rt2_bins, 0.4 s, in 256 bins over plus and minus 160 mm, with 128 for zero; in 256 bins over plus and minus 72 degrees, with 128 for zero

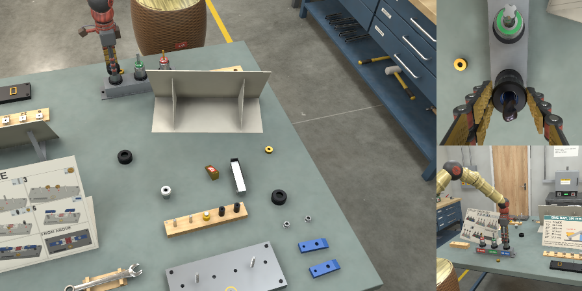R 496 -366 128, 1 -1 -100, 100 -3 1, 48. Base. Camera 1791 -471 1146, -59 26 -76, 36 93 4

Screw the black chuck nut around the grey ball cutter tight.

0 128 128 127 129 127 43 184 128 128 128
